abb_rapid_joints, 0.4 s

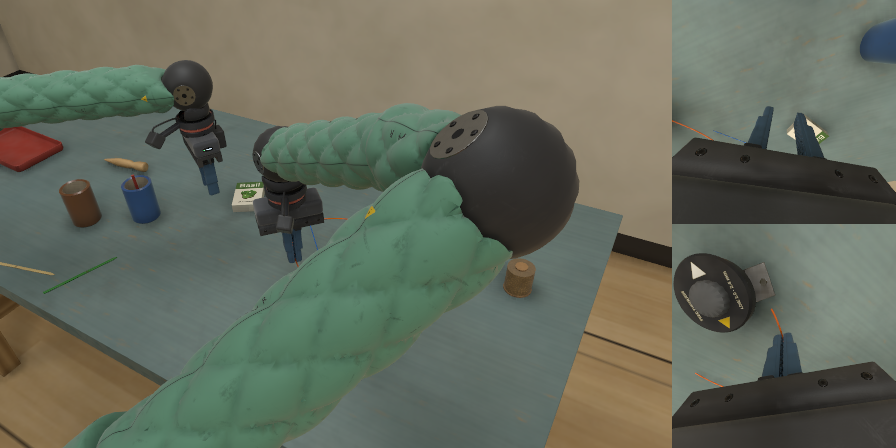R joints -33 134 30 119 118 -65 17, 656 -310 81, -1 0 -100, -50 87 0, 2. L joints 106 17 -94 89 -75 90 -158, 780 -101 128, 0 0 -100, 76 65 -1, 30. Torso joints 489. Camera -53 -599 742, 76 22 -62, 24 -97 -5
T_ROB_R: MoveAbsJ [-33.3,134.0,30.3,119.2,117.9,-64.6,17.1], vmax, fine, tool0;
T_ROB_R: g_MoveTo 1.8;
T_ROB_L: MoveAbsJ [105.8,16.9,-94.4,89.1,-75.1,90.1,-157.9], vmax, fine, tool0;
T_ROB_L: g_MoveTo 30.5;
Set_torso [488.6];

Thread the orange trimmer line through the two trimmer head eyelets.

T_ROB_R: MoveAbsJ [-39.6,135.9,32.3,111.3,117.8,-64.2,16.8], vmax, fine, tool0;
T_ROB_R: g_MoveTo 0.0;
T_ROB_L: MoveAbsJ [105.9,17.0,-94.3,89.2,-75.0,90.1,-157.8], vmax, fine, tool0;
